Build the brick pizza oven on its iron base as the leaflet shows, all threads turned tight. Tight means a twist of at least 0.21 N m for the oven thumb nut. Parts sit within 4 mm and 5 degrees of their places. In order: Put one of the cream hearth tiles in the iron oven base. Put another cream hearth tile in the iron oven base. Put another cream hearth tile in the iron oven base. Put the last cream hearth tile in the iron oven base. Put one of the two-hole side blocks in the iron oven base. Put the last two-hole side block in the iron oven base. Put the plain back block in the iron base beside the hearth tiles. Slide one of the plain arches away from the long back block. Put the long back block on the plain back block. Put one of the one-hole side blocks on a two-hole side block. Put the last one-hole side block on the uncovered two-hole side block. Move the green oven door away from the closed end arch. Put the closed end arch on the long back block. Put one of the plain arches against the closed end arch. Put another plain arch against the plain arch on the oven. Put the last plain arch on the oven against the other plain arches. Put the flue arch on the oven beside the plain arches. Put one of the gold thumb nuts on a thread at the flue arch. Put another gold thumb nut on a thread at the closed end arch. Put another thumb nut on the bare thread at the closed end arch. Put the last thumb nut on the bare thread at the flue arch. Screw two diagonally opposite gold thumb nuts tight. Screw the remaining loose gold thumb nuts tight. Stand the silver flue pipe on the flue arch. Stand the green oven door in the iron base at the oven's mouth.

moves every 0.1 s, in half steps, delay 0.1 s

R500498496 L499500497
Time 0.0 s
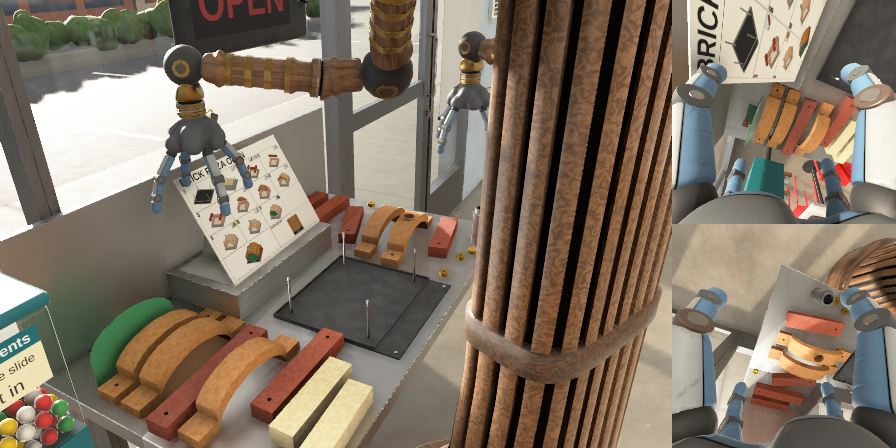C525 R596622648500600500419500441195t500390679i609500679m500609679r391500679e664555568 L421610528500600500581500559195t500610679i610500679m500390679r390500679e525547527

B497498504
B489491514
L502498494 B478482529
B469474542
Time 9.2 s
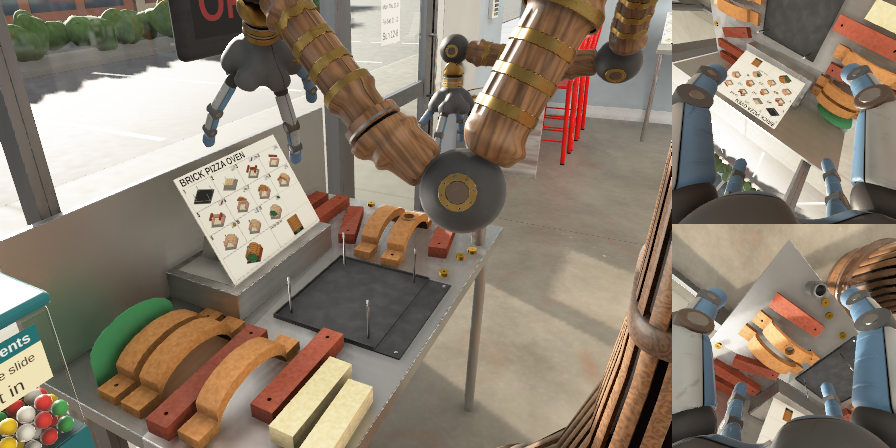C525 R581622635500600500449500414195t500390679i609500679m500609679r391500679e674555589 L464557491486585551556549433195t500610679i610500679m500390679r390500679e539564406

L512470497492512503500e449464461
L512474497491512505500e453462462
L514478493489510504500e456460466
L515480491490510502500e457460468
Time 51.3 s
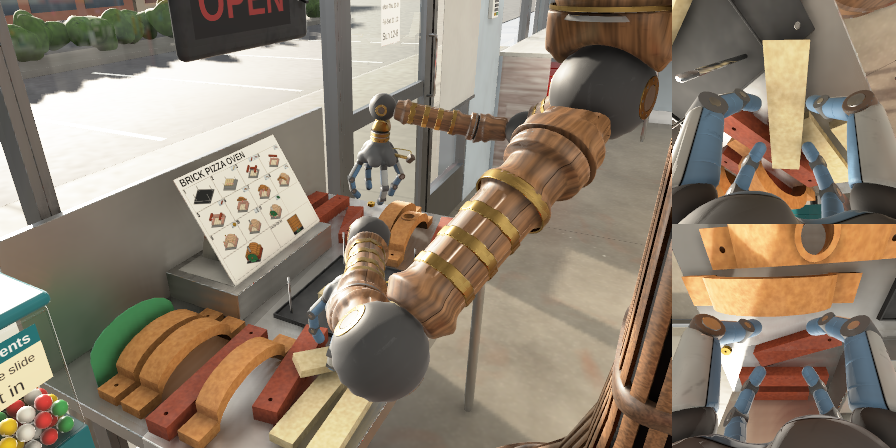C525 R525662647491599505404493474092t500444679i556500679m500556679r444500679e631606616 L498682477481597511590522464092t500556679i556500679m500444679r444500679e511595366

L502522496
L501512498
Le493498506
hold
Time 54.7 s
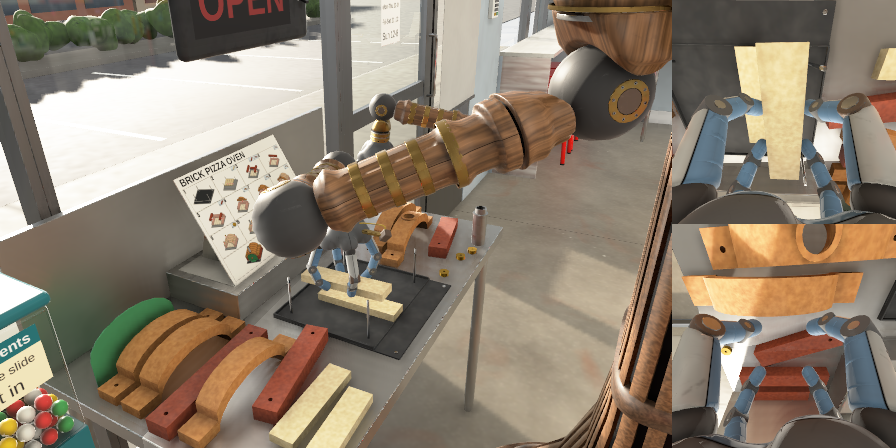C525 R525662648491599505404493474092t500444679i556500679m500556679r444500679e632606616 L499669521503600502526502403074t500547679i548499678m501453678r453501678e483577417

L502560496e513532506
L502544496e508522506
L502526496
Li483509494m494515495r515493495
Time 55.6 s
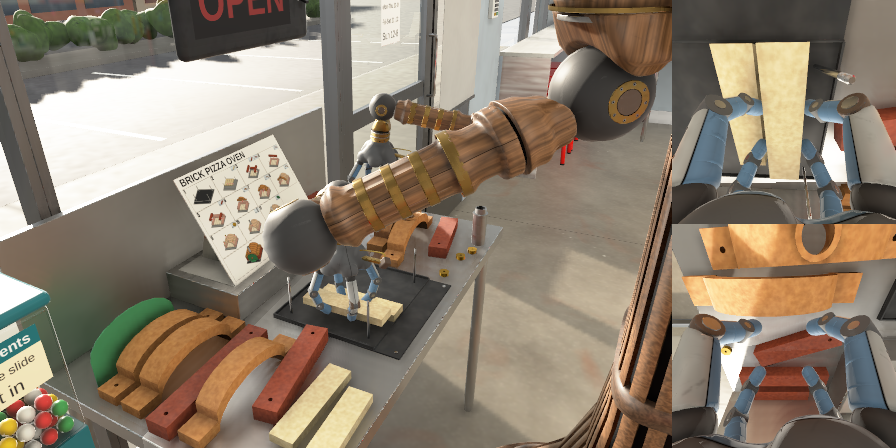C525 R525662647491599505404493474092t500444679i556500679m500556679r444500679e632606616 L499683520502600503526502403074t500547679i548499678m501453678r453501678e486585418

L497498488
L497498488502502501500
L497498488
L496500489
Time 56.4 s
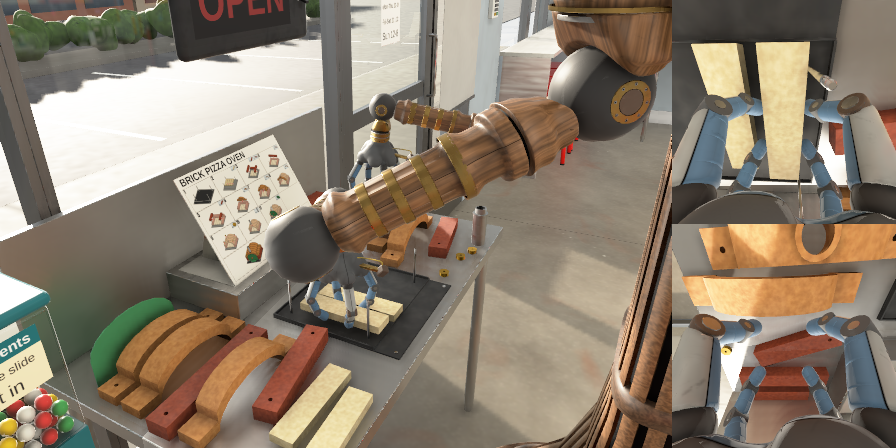C525 R525662647491599505404493474092t500444679i556500679m500556679r444500679e632606616 L498687517502600504525504403075t500547679i548499678m501453678r453501678e487587415

L501510498
L502510496t500491497i487507496m496511496r511496496
L502506496t500497499i496503499m498504499r504498499
L500502496t500501500i501500500m500499500r499500500
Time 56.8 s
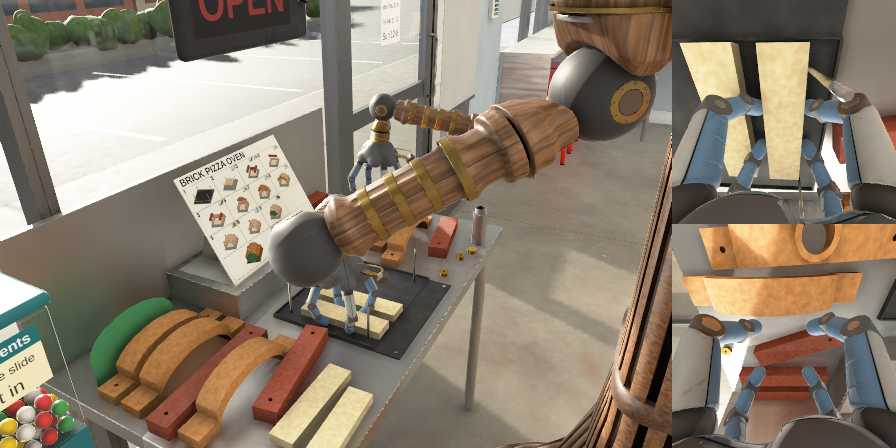C525 R525662647491599505404493474092t500444679i556500679m500556679r444500679e632606616 L498690517502600504525503403075t500547678i548499678m501453678r453501678e487588415

L499502493t500502500i501501500
L499500493t500503500i501501500m499499500r498500500
Lt500504501i502502500m499498500r497500500
L500500496503500499500t500507501i505502500m498495500r493499500
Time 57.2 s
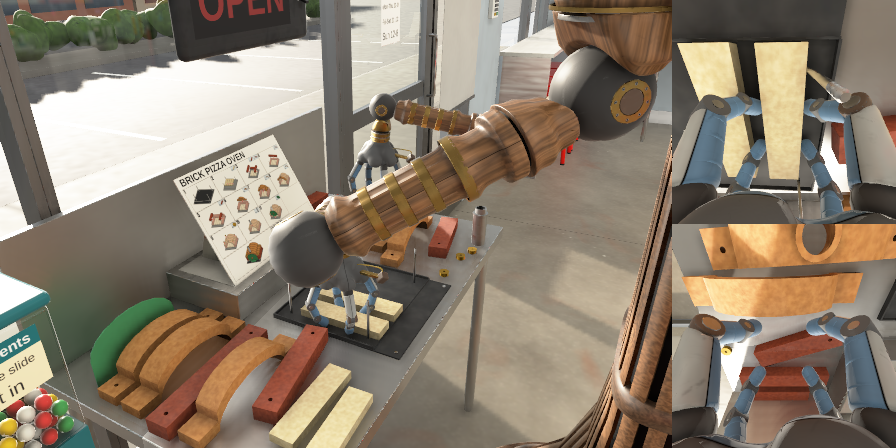C525 R525662647491599505404493474092t500444679i556500679m500556679r444500679e631606616 L498690517502600504525503403078t500549678i550498679m502451678r451502678e487588415

L498496495508500497500t500508501i506503500m498493500r492498501e501498483
L499492493514500493500t500508501i506502500m499495500
L499490493516498489500t500506500i502501500m499498500r498499500
L499490493516498489500t500504500
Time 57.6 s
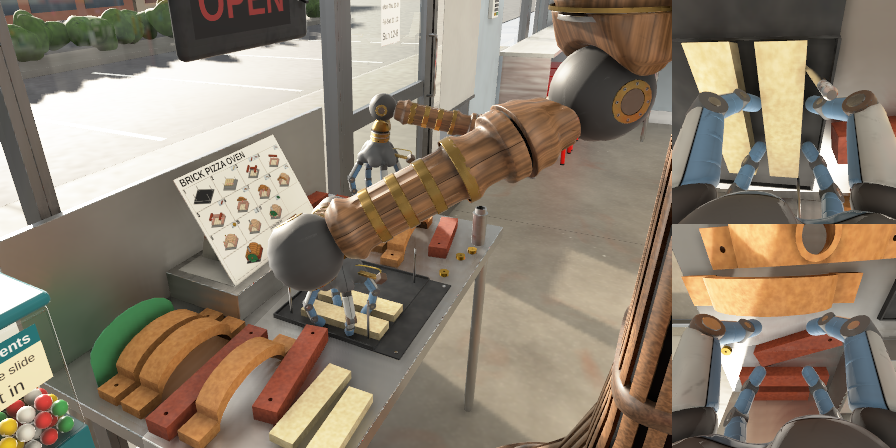C525 R525662647491599505404493474092t500444679i556500679m500556679r444500679e631606616 L497689516504599509525508403091t500555679i556500679m500445678r444500679e488588410

L498490495517500490500t500500501i499500500r501500500
L500490496517500490500t500497500
L504492502i499500500
L509496510
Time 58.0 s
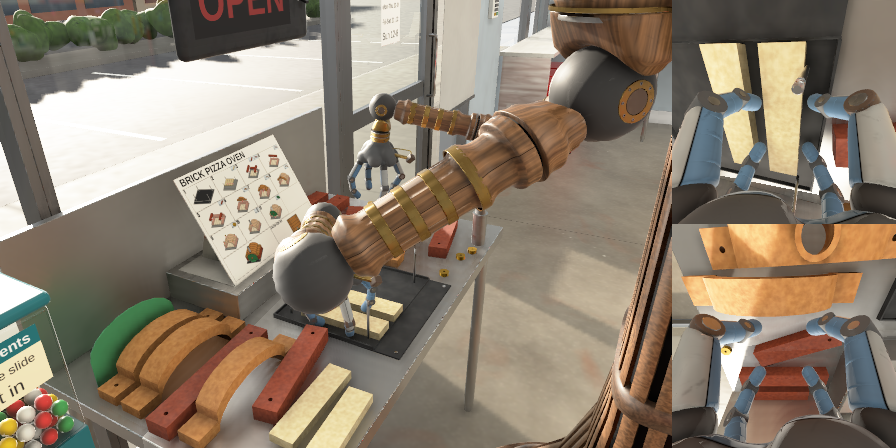C525 R525662647491599505404493474092t500444679i556500679m500556679r444500679e631606616 L497687516513597522527518405092t500557679i556500679m500444678r445500679e491590400

L511500516
L509500515
L512500514501500498500
L512500514t500499500
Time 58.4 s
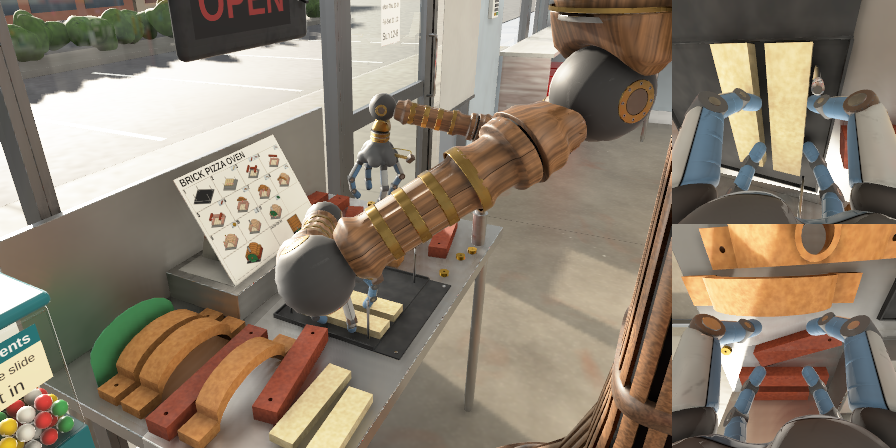C525 R525662647491599505404493474092t500444679i556500679m500556679r444500679e631606616 L499686519513597522527518405092t500556679i556500679m500444678r444501679e491591402

L512500514
L510500513r501499500
L506500507t500499500
L504500502
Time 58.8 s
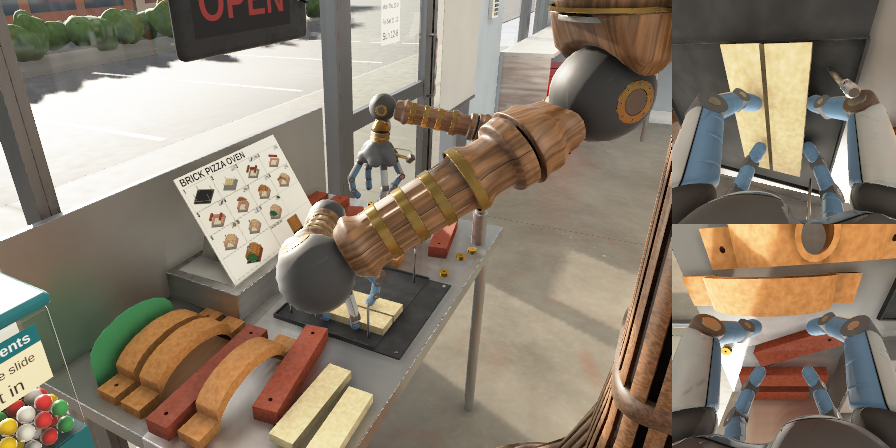C525 R525662647491599505404493474092t500444679i556500679m500556679r444500679e631606616 L501687522513597522527518405092t500556679i556500679m500444678r444501679e491592405

Lr501499500
hold
hold
hold
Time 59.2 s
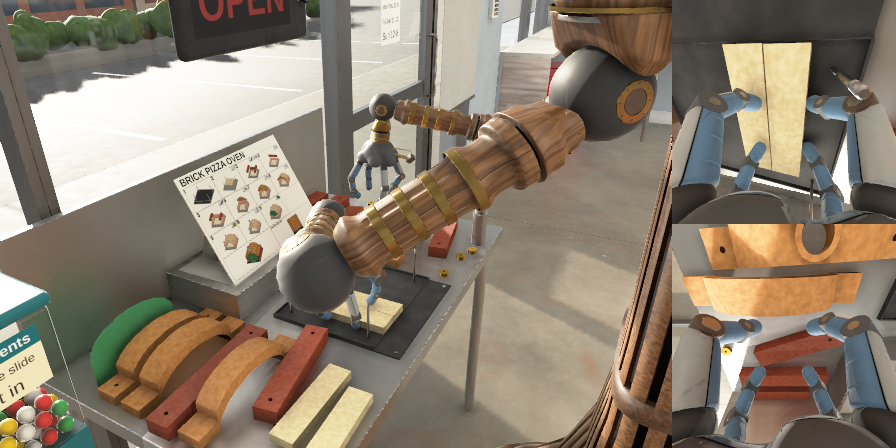C525 R525662647491599505404493474092t500444679i556500679m500556679r444500679e631606616 L501687522513597522527518405091t500555679i556500679m500444678r445500679e491592406

L498496495e497494501
L496492489e494488498
L498476490
L500456489t500498500i497500500m500502500r503500500
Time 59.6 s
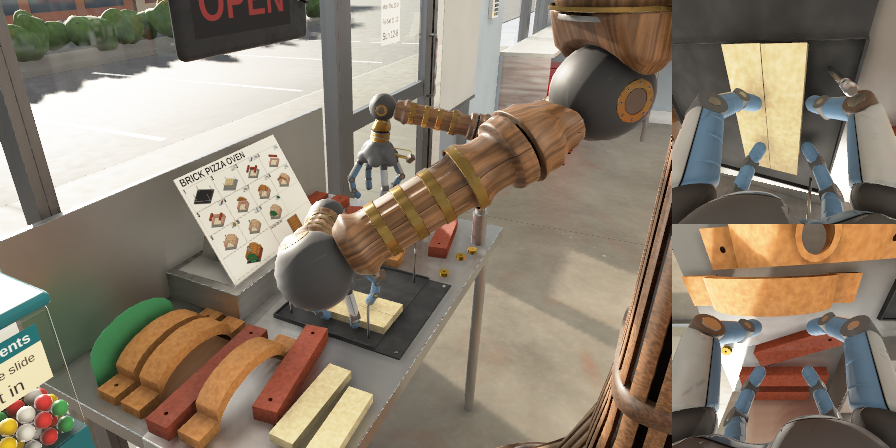C525 R525662647491599505404493474092t500444679i556500679m500556679r444500679e631606616 L500686521513597522527518405091t500555679i556500679m500444678r445499679e491591405

L499436478
L497426462499500502500t500494498i492500498m500508498r509501498
L497428442497500503500t500499500i499500500m500500501r500501500e492454449
L496436422495500502500t500496499i494500499m500506499r506500499e496450437
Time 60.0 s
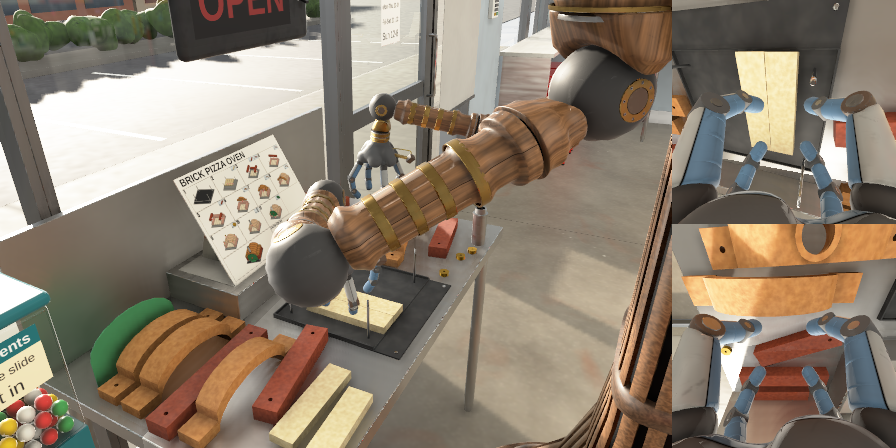C525 R525662647491599505404493474092t500444679i556500679m500556679r444500679e631606616 L500671515512597522527518405082t500551678i550500678m500449678r451500678e489585398

L494450408494498504500t500501501i501500501m500499501r497500501e506454426
L493464399493498506500e513458423
L493476395491498505500i503500501r497500501e520462424
L494484393491498505500e524460423
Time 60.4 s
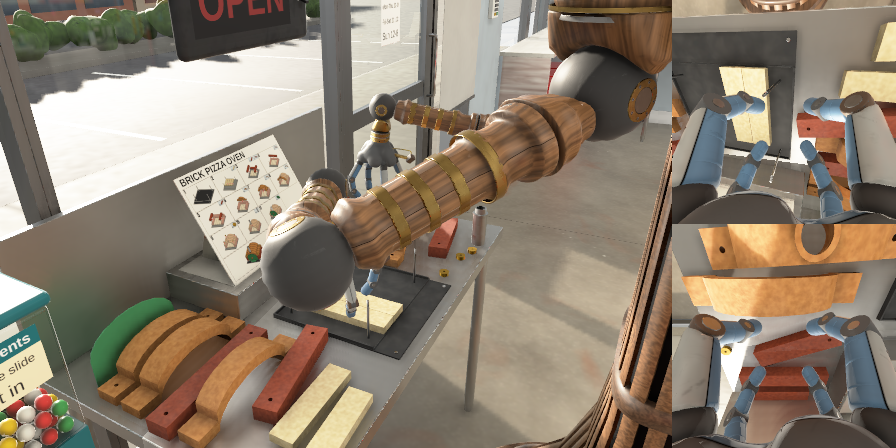C525 R525662647491599505404493474092t500444679i556500679m500556679r444500679e631606616 L498661495508598518527515405082t500551679i550500679m500449679r449500679e491575382

L494492393491498507500e530464426
L494498393491498507500e533464427
L493500395491498507500e536466431
L493504395491498507500
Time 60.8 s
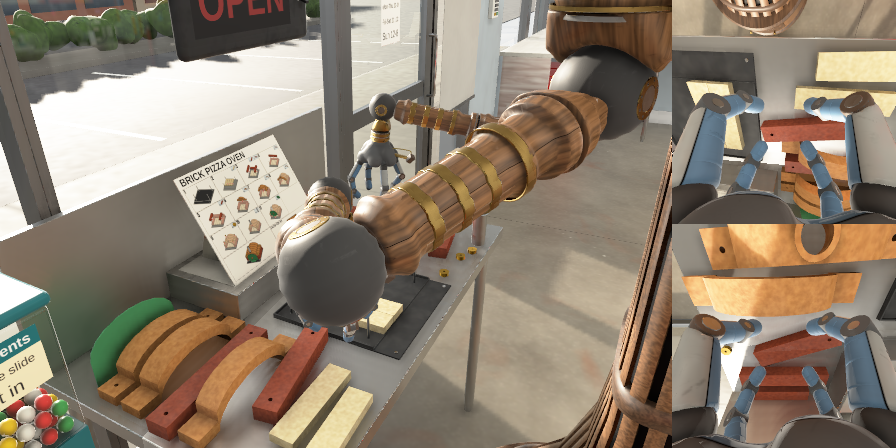C525 R525662647491599505404493474092t500444679i556500679m500556679r444500679e631606616 L496660468501599512528511405083t500551679i552500679m500449679r448500679e501565359

L496510394491498507500
L495516395491500507500
L494526397491498505500
L495536404494498504500
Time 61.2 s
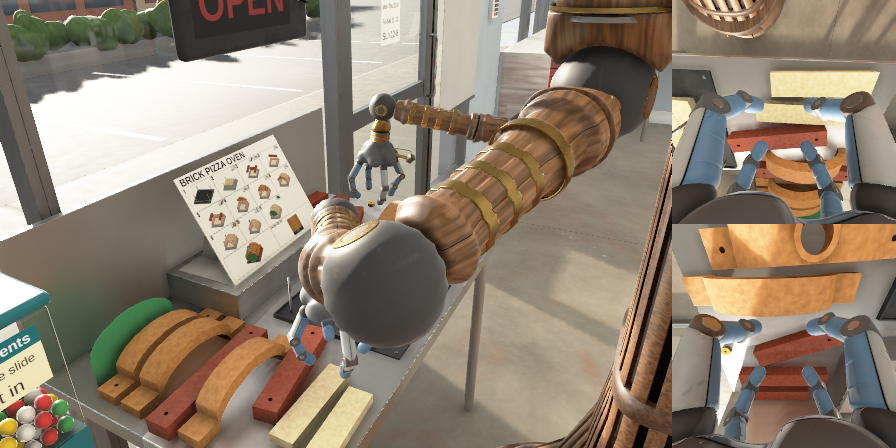C525 R525662647491599505404493474092t500444679i556500679m500556679r444500679e631606616 L494664444497600505529506405083t500551679i552500679m500449679r448500679e513559343

L494552417494498504500e538498466
L496564433
L498560458497500501500
L502546481
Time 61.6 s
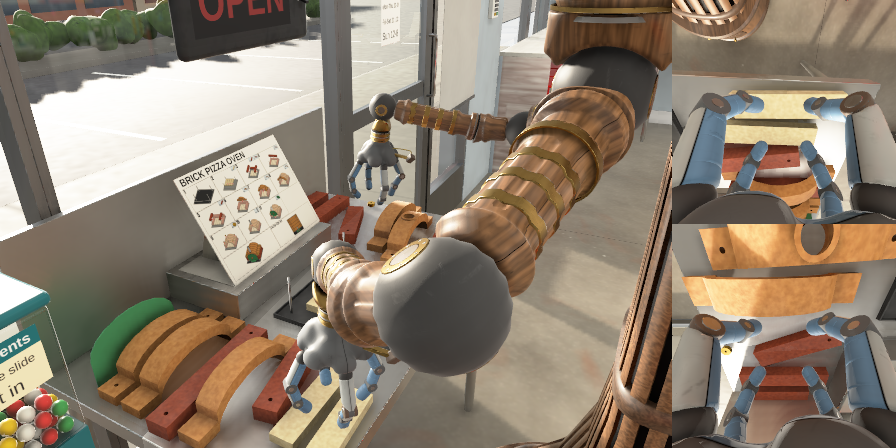C525 R525662647491599505404493474092t500444679i556500679m500556679r444500679e631606616 L493677430495600503530504405083t500551679i552500679m500449679r448500679e522561337

L502524494
L504506502
hold
L502498501
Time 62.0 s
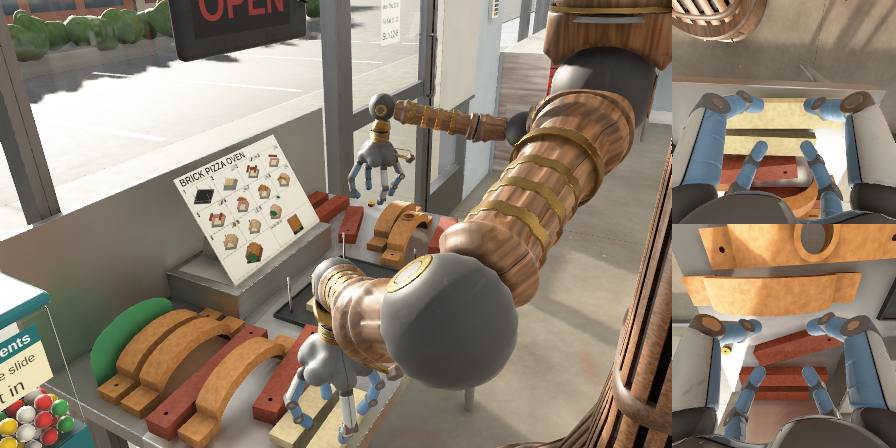C525 R525662647491599505404493474092t500444679i556500679m500556679r444500679e631606616 L493680429495600503530504405083t500551679i552500679m500449679r448500679e522563337

L500502500t500503500i502500500m500498500r498500500
L502518501
L503532503t500502500
L503534503
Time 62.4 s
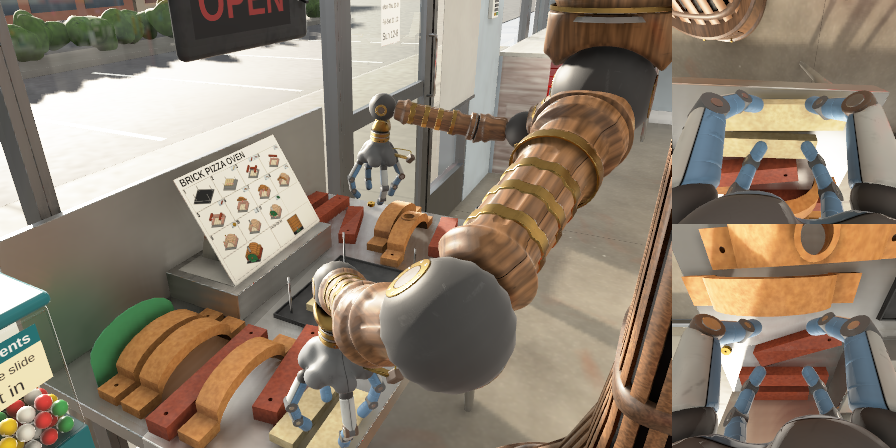C525 R525662647491599505404493474092t500444679i556500679m500556679r444500679e631606616 L493683429495600503530504405087t500554679i553500679m500447679r447500679e522565338

L504526502
L502518501
L502514501
L502512501
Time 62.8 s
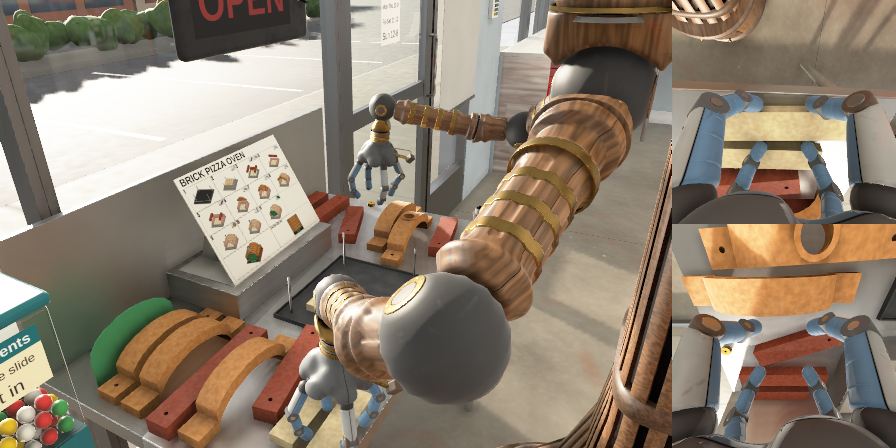C525 R525662647491599505404493474092t500444679i556500679m500556679r444500679e631606616 L493689430495600503530504405087t500554679i553500679m500447679r447500679e522569339

L503512499
L503508499m499497501
hold
Lt500495500i495500500m499497501r505500500
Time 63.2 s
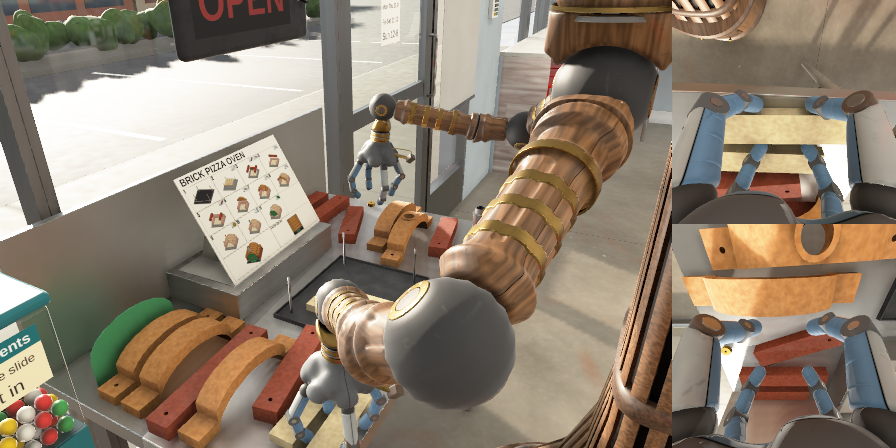C525 R525662647491599505404493474092t500444679i556500679m500556679r444500679e631606616 L494690430495600504530505405085t500554679i553500679m501449678r447500679e523570339

hold
Li495500500r505500500
Lt500499500i499500500m500500501r502500500
Lt500495499i492500498m500507499r508500498
Lt500491497i485500496m500513497r515500495
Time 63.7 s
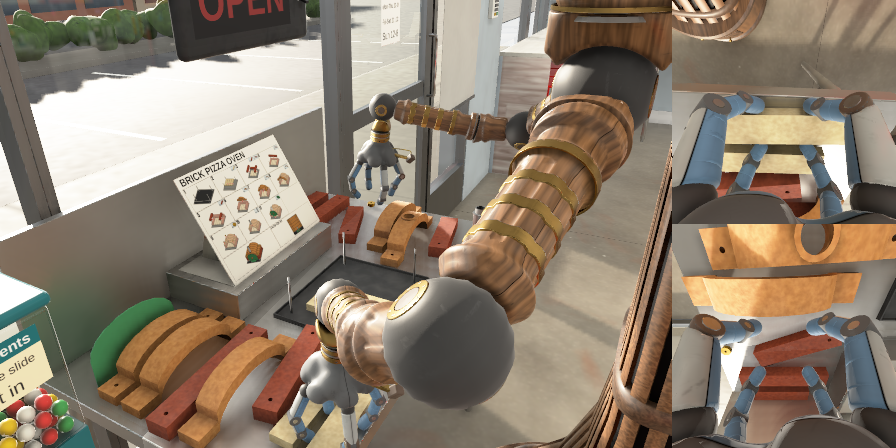C525 R525662647491599505404493474092t500444679i556500679m500556679r444500679e631606616 L494691430495600503530505405081t500550679i551500679m501450678r450500679e522570339

Lt500488496i482500494m499517495r519500494
Li483499495r517501495
L500494500i485498495m500514496r515503495
L500482500m501513496
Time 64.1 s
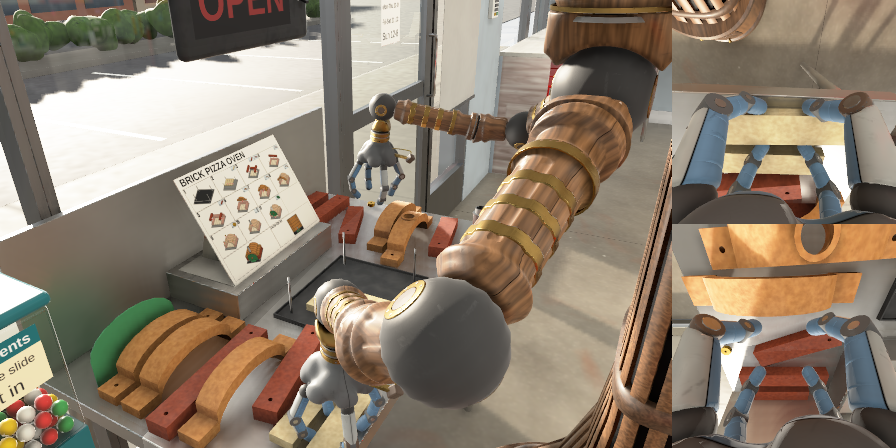C525 R525662647491599505404493474092t500444679i556500679m500556679r444500679e631606616 L493691430495600503530504405076t500548678i547502678m499453677r453498678e522571340

L502466501i485497496r515504495
L503456499
L504440502
L504418506i486496495m503513496r515505495
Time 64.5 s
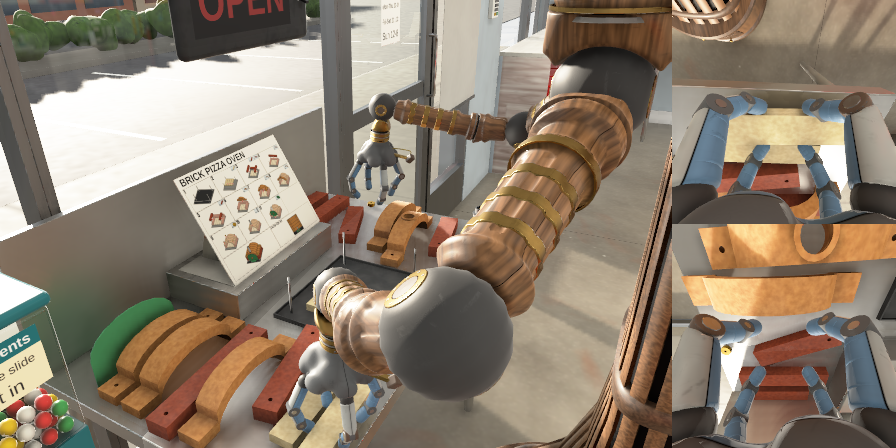C525 R525662647491599505404493474092t500444679i556500679m500556679r444500679e631606616 L493684430495600503530504405076t500548678i547502678m499453677r453498678e522567338

L507408520500498500500e479448504
L509408539498492499500
L512416559498484499500
L515430576501476498500i486495495m504513496r515506495
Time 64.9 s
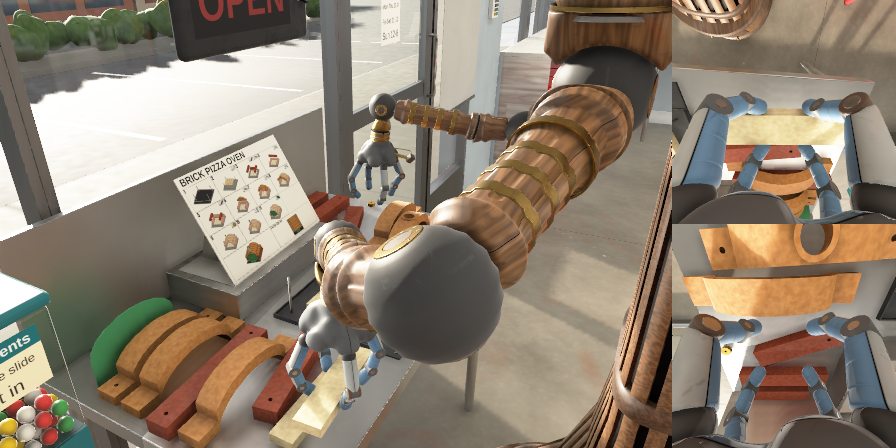C525 R525662647491599505404493474092t500444679i556500679m500556679r444500679e631606616 L495664436495600502534504406076t500548678i547501678m499453677r453499678e519557338

L520446585501470498500
L521460587500466500500
L521470587500466500500e441540577
L521476587500466500500m505513496r515507495e443540582
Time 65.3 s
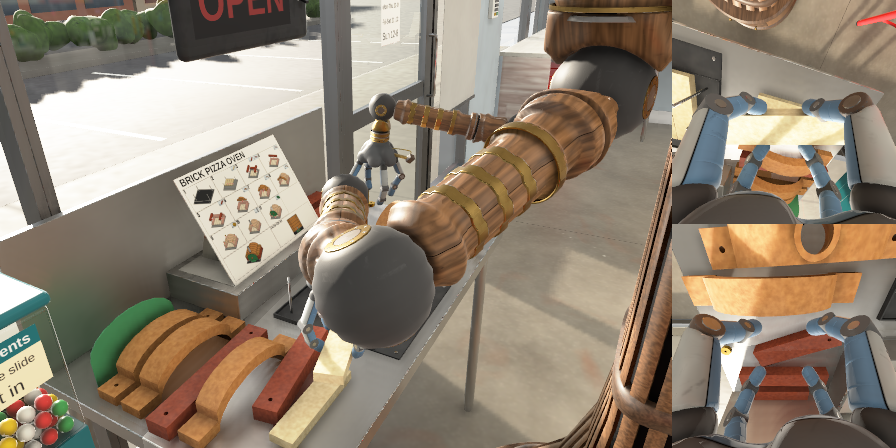C525 R525662647491599505404493474092t500444679i556500679m500556679r444500679e631606616 L498654455495600501556503417076t500548678i547501678m499453677r453499678e508562350

L520480589500464500500e447542588
L520486589500464500500e453546593
L520490589500466500500e459546596
L520492589502466501500i486494496m506513496r515508495e465544596
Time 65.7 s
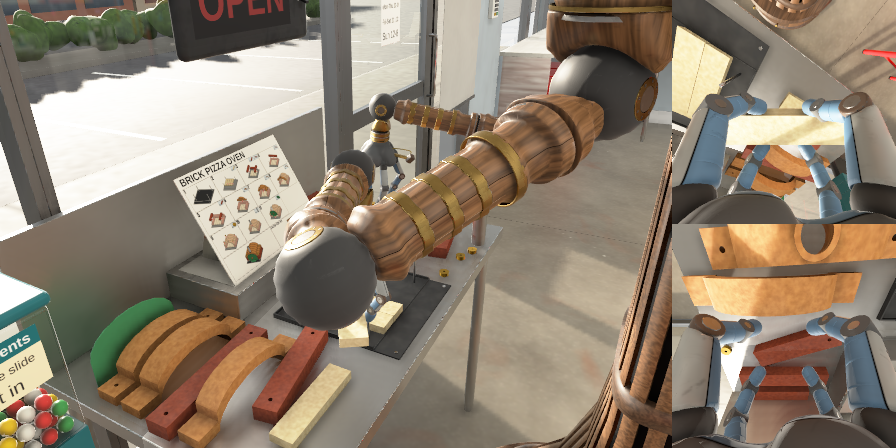C525 R525662647491599505404493474092t500444679i556500679m500556679r444500679e631606616 L502651474496600499576502435076t500548678i547501678m499453677r453499678e496572369

L520494589502464501500e471540598
L521496587500464500500e476538601
L521496587500466500500e483536601
L520498589502466501500e487534601
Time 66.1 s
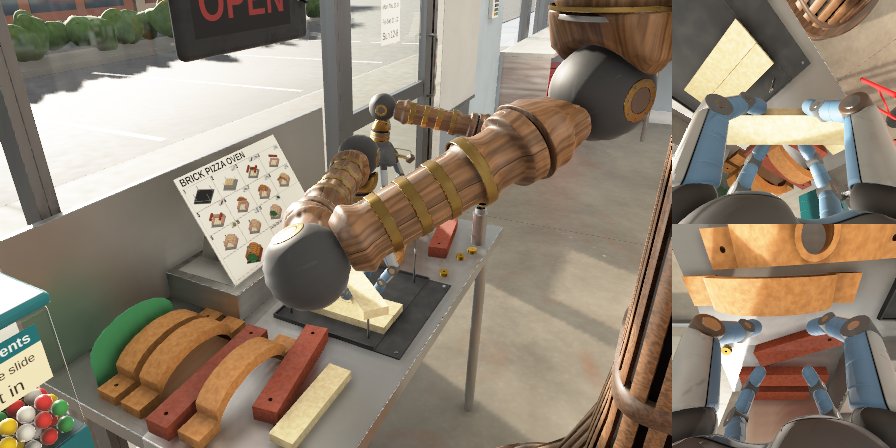C525 R525662647491599505404493474092t500444679i556500679m500556679r444500679e631606616 L507650497497600497592502461076t500548678i547501678m499453677r453499678e489583397

L520502589501464503500m507513496r515509495e492532599
L521506587501464503500e499530600
L519508587502466501500e505526596
L519510587502466501500e508524593
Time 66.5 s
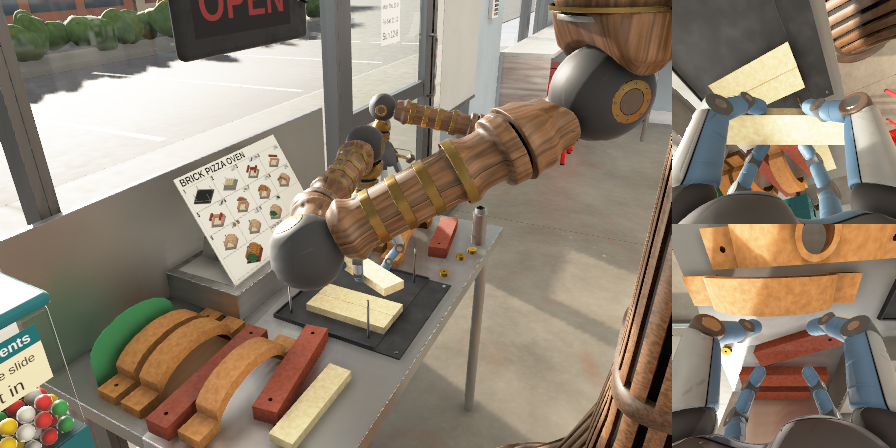C525 R525662647491599505404493474092t500444679i556500679m500556679r444500679e631606616 L510652515497600496599503485076t500548678i547501678m499453677r453499678e488588414

L520516585501466503500e513524592
L519524587501466503500i485493495m508513496r514510495e519524593
L518534586501468503500e524524586
L516546583501472503500e528522582
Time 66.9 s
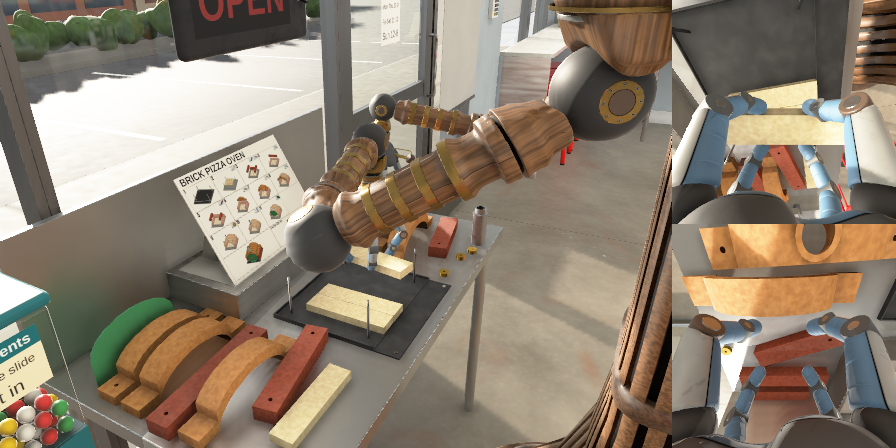C525 R525662647491599505404493474092t500444679i556500679m500556679r444500679e632606616 L515657535497600494599503512076t500549678i547501678m499453678r453499678e491594435

L515562572504480502500e530524567
L512574558504488502500e531526550
L508578536e527526533
L502570516e522524516
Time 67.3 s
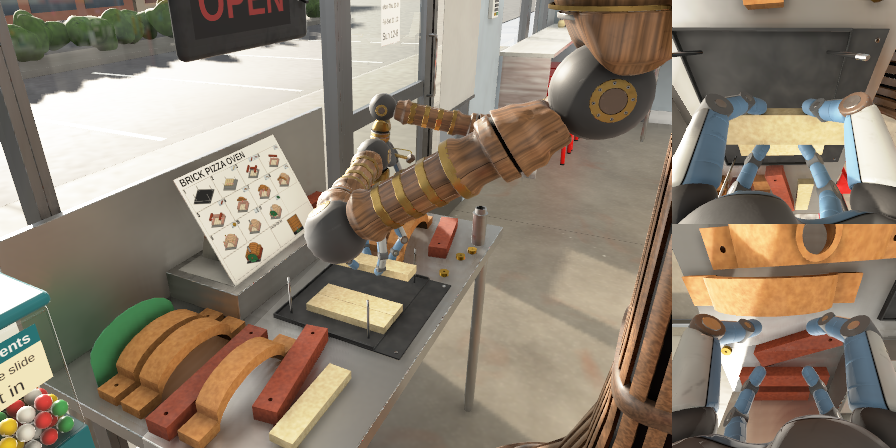C525 R525662648491599505404493474092t500444679i556500679m500556679r444500679e632606616 L518672550498600493597504526076t500549678i547501678m499453678r453499678e498600451

L498558504i485492495m509513496e515520504
L499544497e511514500
L500526496e506508501
hold
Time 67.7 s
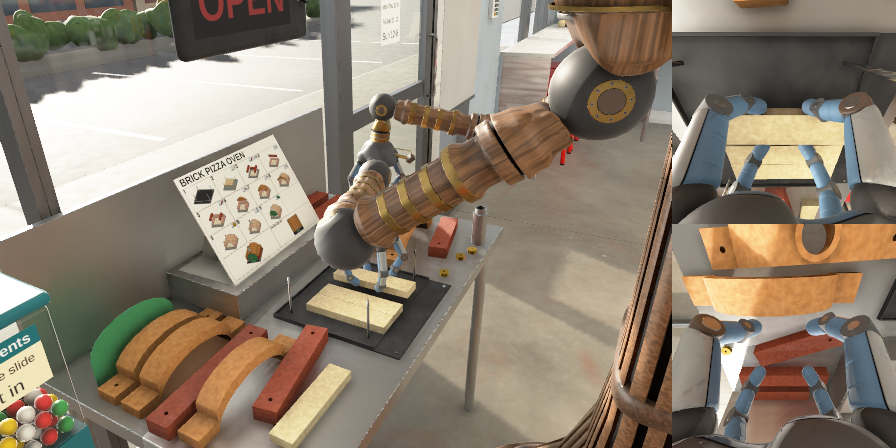C525 R525662647491599505404493474092t500444679i556500679m500556679r444500679e632606616 L518685552497600494597504525076t500549678i547501678m499453678r453499678e502605453

L499498497
hold
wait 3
L500494496
hold
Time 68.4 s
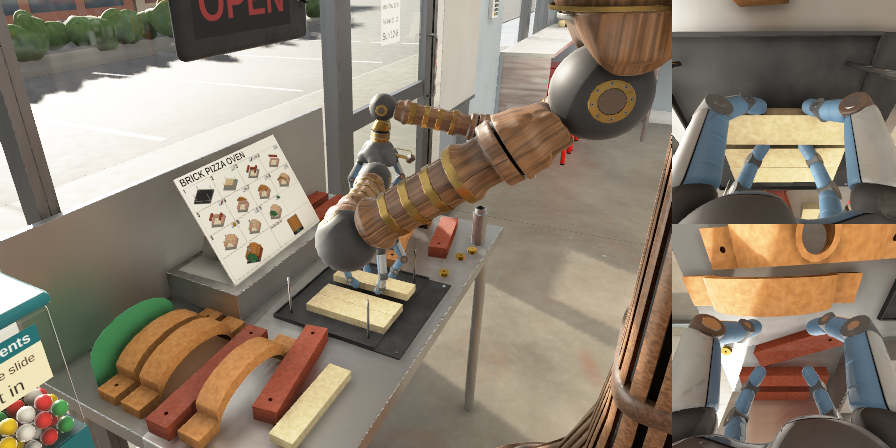C525 R525662647491599505404493474092t500444679i556500679m500556679r444500679e632606616 L518686552497600495597504525076t500549678i547501678m499453678r453499678e502605453

hold
hold
L500498500502498501500
L499502502
L500506500
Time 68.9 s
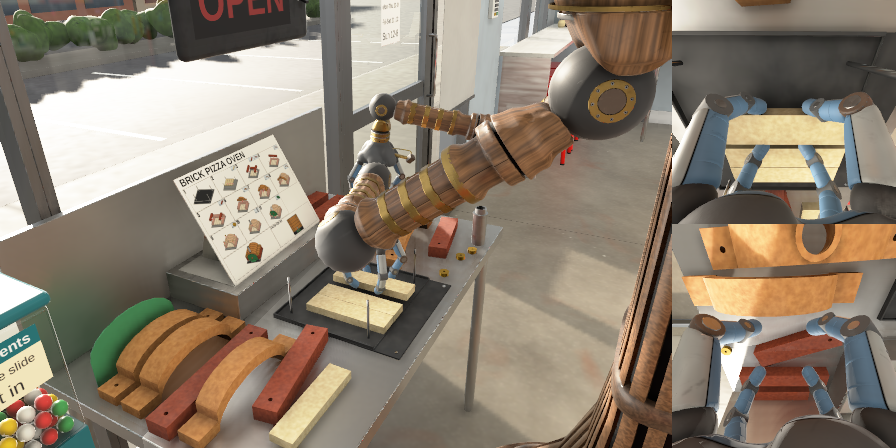C525 R525662647491599505404493474092t500444679i556500679m500556679r444500679e632606616 L517686552497600495596504526076t500549678i547501678m499453678r453499678e502605453

L501508498i485491495m510513495
L501508498
L501510498t500492498i489496497m507510497r511507497
Lt500497499i496498499m502503499r504503499
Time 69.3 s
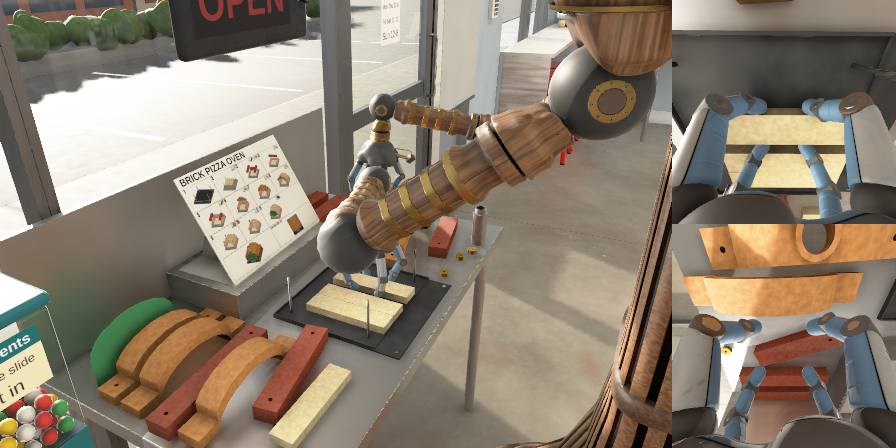C525 R525662647491599505404493474092t500444679i556500679m500556679r444500679e632606616 L517689552497600495596504526076t500549678i548501678m499453678r453499678e503606453

Lt500501500i501500500m500499500r499500500
Lt500501500m500499500r499500500
Lt500502500i502499500m501498500r498501500
Lt500502500i503499500m501498500r498501500
Lt500504500i504499500m501496500r496501500
Li504499500m501496500
